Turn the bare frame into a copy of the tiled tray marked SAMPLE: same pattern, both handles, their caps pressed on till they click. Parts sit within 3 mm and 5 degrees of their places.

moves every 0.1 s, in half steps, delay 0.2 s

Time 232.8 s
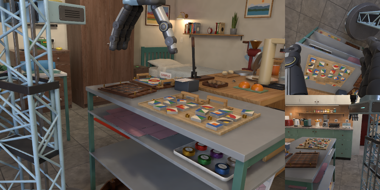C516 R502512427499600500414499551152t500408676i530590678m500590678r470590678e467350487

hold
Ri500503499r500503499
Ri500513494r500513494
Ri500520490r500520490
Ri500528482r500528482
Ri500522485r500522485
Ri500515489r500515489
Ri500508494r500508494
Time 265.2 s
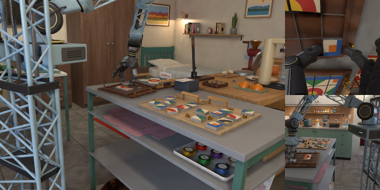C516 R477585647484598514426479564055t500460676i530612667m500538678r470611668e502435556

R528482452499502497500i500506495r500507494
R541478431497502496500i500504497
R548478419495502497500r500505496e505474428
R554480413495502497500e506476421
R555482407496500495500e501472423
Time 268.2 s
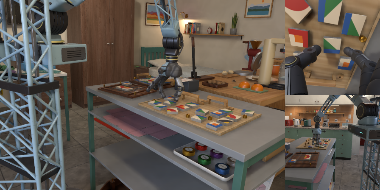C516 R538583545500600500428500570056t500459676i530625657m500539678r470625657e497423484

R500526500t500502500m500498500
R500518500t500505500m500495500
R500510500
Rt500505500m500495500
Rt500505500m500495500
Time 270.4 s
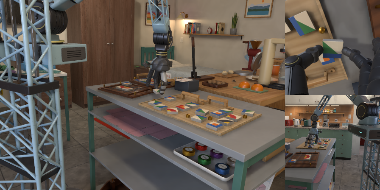C516 R523577569499600507477493597045t500465676i530602673m500533678r470597675e494412507

R455494567506544501500i500499500e477472576
R458496566506542501500
R461500559506538501500e475478580
R466502550505534498500i500497501e472482581
R468504546505530498500
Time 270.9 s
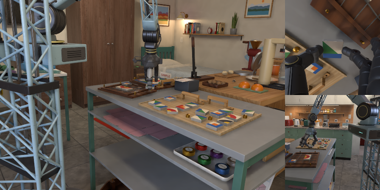C516 R512576587502599513518487598045t500465676i530598675m500533678r470594676e487405528

R470506543503526499500
R474506540503524499500
R475508539504524497500
R476508537504524497500
R476506537503524499500
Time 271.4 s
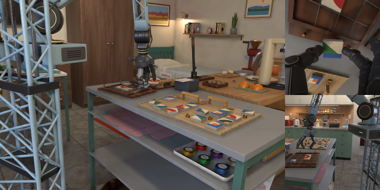C516 R504577599507599515543483589045t500465676i530596676m500533678r470594676e478402550

R477506535503524499500
R477508533501522498500
R479510530501518498500
R484508521501514498500
R493504510
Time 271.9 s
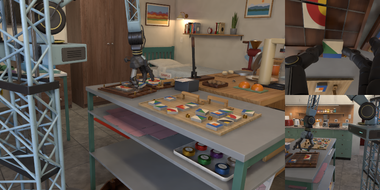C516 R498580609512598515561481577045t500465676i530596676m500533678r470594676e467401570

R498500504501502498500
hold
hold
R502504496501498498500
R505512496503498499500
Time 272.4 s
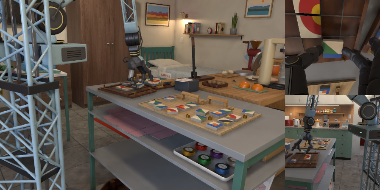C516 R497580611514598516564479574045t500465676i530596676m500533678r470594676e464402574

R503516499
R503516499
R500512500
R499508502t500506499i500499500m500491498
R500504500t500502500m500497500
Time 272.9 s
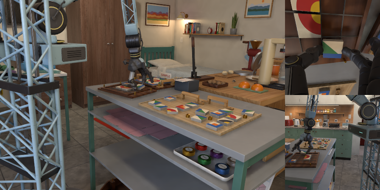C516 R498584610514598517564478574045t500465676i530596676m500533678r470594676e465405577

Rt500499500i500501500m500501500
Ri500501500
Rt500499500m500501500
R500500500t500499500
Rt500496500i500508496m500503500r500509496
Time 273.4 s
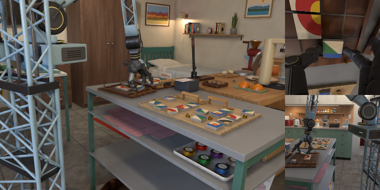C516 R498585611514598517564478574048t500464676i530596676m500535678r470594676e465405578

Rt500495500i500516491m500504500r500515492
Rt500495500m500503500r500515492
R501500498t500495500
R510490490i500503498
R520480479499502502500
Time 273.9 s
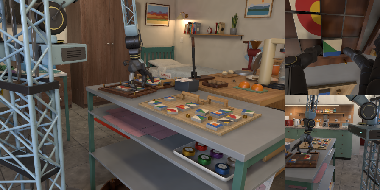C516 R498585611514598517564478574055t500460676i530610668m500538678r470608669e465405578

R530476469496504503500t500499500i500505496r500506496
R540478460495504504500t500501500i500509493r500510493
R546480457495506504500i500510492m500501500r500511492e542492423
R556480446494506506500i500508494r500508493e538496425
R562482440494508506500i500505496r500505495e535498426
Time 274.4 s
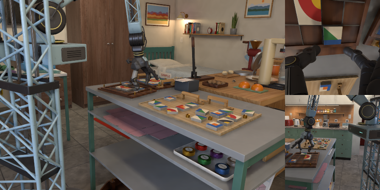C516 R505580603512598514566482573057t500458676i530617663m500538678r470617663e473402561

R568488432493508508500i500503498e538506425
R576494427492508507500r500503497e543512425
R578502426492510507500i500501499r500503497e547522430
R578510424491510509500r500506495e548528437
R573516428493508508500
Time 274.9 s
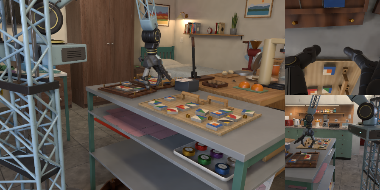C516 R523576585507600507572490568057t500458676i530624657m500539678r470619662e484404541

R567520434494508506500
R553520449495506504500
R534518466496504503500
R517510484497502501500
R506504494
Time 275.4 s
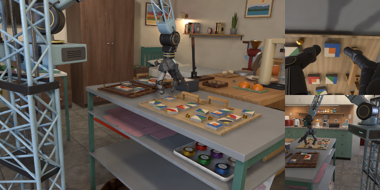C516 R540581568500600501577499564057t500458676i530624657m500539678r470624657e494412530

hold
hold
R500510500500502500500
R501522498
R502530496
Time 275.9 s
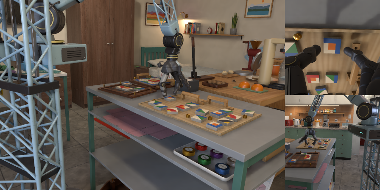C516 R541582567500600500578500563057t500458676i530625657m500539678r470624657e494413530

R501530498t500502500m500498500
R498520499t500505500m500495500
R499508502
Rt500505500m500495500
Rt500505500m500495500
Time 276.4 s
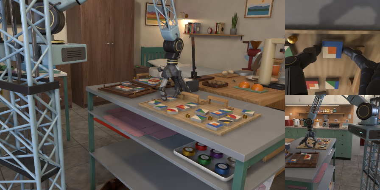C516 R542589566500600500578500562053t500460676i530625657m500536678r470625657e497417532

Rt500505500m500495500
Rt500501500m500499500
R500504500t500503499i500498502m500495499r500499501
R500502500t500506498i500493506m500490497r500496504
R500494500t500508498m500488497r500491507
R499484502i500492506r500491507
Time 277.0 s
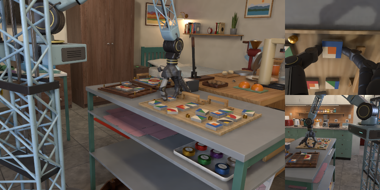C516 R542589566500600500578500562047t500463676i530624658m500533678r470624657e497417532

R497474501i500492506m500488497r500492506
R498468499i500492506r500492506
R500466500i500492505r500492505
R499468502500502500500t500508499i500492505r500492505
R495468509500508500500i500492505r500492505
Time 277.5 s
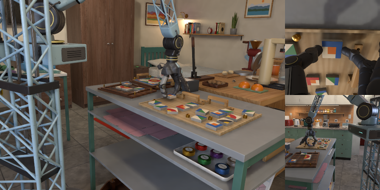C516 R541583566500600500578500562045t500463675i530612667m500532678r470612667e494413530

R488472518501514498500i500492505r500492505
R477476533502524496500i500492505r500492504
R468480546502532496500
R464484558503538495500
R461490561503542495500t500508498i500499500r500497501
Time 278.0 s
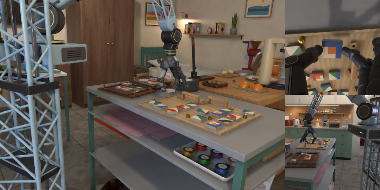C516 R538576572502600501586498550045t500464676i530600674m500532678r470599675e487406537

R460494562503544495500
R459496564501544494500e458488577
R459502564501544494500i500498500r500498501e460494574
R459504564501544494500e462498570
R460506562499542493500i500497501e460502569
